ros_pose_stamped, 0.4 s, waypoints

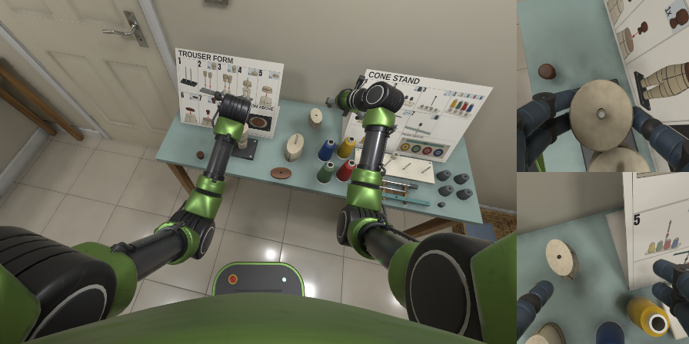R 688 -310 946, 48 -21 -85, -39 -92 0, 91, tips 0 -55 145, 12 54 147, -12 53 147. L 650 124 913, 25 43 -87, 85 -53 -2, 44, tips 0 30 145, 12 -31 146, -12 -31 146. Base. Camera 98 -1 1595, 46 0 -89, 1 -100 0
right_pose: {position: {x: 0.6877, y: -0.3098, z: 0.9458}, orientation: {x: 0.942, y: -0.193, z: 0.268, w: 0.057}}
right_gripper: {position: 0.0912}
right_thumb: {thumb_x: 0.0000, thumb_y: -0.0549, thumb_z: 0.1451}
right_index: {index_x: 0.0115, index_y: 0.0536, index_z: 0.1467}
right_middle: {middle_x: -0.0115, middle_y: 0.0533, middle_z: 0.1466}
left_pose: {position: {x: 0.6504, y: 0.1237, z: 0.9129}, orientation: {x: -0.846, y: -0.469, z: -0.217, w: 0.131}}
left_gripper: {position: 0.0438}
left_thumb: {thumb_x: 0.0000, thumb_y: 0.0300, thumb_z: 0.1448}
left_index: {index_x: 0.0115, index_y: -0.0312, index_z: 0.1464}
left_middle: {middle_x: -0.0115, middle_y: -0.0307, middle_z: 0.1462}
base: {forward: 0.0000, left: 0.0000, turn_left: 0.000}

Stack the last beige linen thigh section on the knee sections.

right_pose: {position: {x: 0.6876, y: -0.3097, z: 0.9458}, orientation: {x: 0.942, y: -0.193, z: 0.268, w: 0.057}}
right_gripper: {position: 0.0918}
right_thumb: {thumb_x: 0.0000, thumb_y: -0.0551, thumb_z: 0.1451}
right_index: {index_x: 0.0115, index_y: 0.0540, index_z: 0.1467}
right_middle: {middle_x: -0.0115, middle_y: 0.0537, middle_z: 0.1465}
left_pose: {position: {x: 0.6504, y: 0.1241, z: 0.8961}, orientation: {x: -0.847, y: -0.468, z: -0.218, w: 0.130}}
left_gripper: {position: 0.0493}
left_thumb: {thumb_x: 0.0000, thumb_y: 0.0335, thumb_z: 0.1452}
left_index: {index_x: 0.0115, index_y: -0.0344, index_z: 0.1467}
left_middle: {middle_x: -0.0115, middle_y: -0.0338, middle_z: 0.1465}
